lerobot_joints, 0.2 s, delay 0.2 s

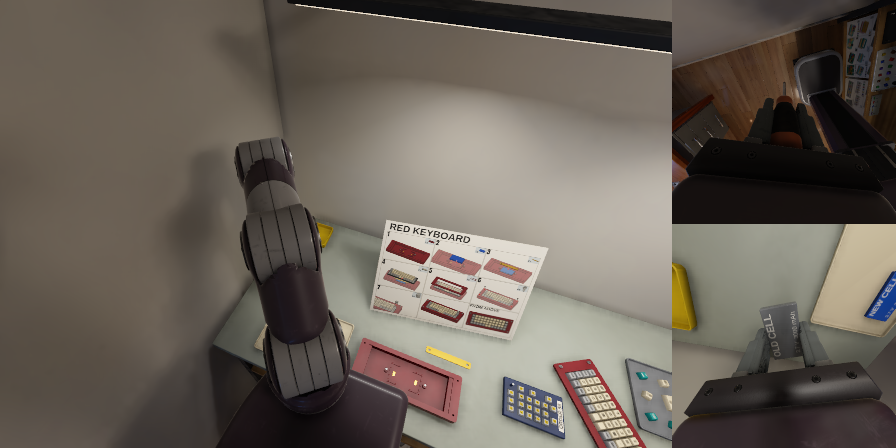R joints 53 43 34 90 1 13 -76, 286 -481 958, 1 -1 -100, -38 93 -1, 43. L joints 16 -4 43 120 0 21 137, 295 256 1115, 0 0 -100, -44 -90 0, 30. Torso joints 896. Base. Head -69 50. Camera -31 -73 1767, 23 -60 -77, -93 -36 0
{"right_j1.pos": 52.5, "right_j2.pos": 42.9, "right_j3.pos": 34.0, "right_j4.pos": 89.9, "right_j5.pos": 1.4, "right_j6.pos": 12.5, "right_j7.pos": -76.0, "right_grip.pos": 46, "left_j1.pos": 16.4, "left_j2.pos": -4.3, "left_j3.pos": 43.1, "left_j4.pos": 120.3, "left_j5.pos": 0.5, "left_j6.pos": 20.8, "left_j7.pos": 137.3, "left_grip.pos": 32, "t1.pos": 895.8, "forward.pos": 0.0, "left.pos": 0.0, "turn_left.pos": 0.0, "pan.pos": -68.7, "tilt.pos": 50.0}

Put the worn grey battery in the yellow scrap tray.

{"right_j1.pos": 60.7, "right_j2.pos": 56.7, "right_j3.pos": 24.3, "right_j4.pos": 71.2, "right_j5.pos": -0.2, "right_j6.pos": 26.0, "right_j7.pos": -71.1, "right_grip.pos": 35, "left_j1.pos": 16.3, "left_j2.pos": -4.3, "left_j3.pos": 43.1, "left_j4.pos": 120.4, "left_j5.pos": 0.3, "left_j6.pos": 20.8, "left_j7.pos": 137.5, "left_grip.pos": 0, "t1.pos": 895.9, "forward.pos": 0.0, "left.pos": 0.0, "turn_left.pos": 0.0, "pan.pos": -68.7, "tilt.pos": 50.0}
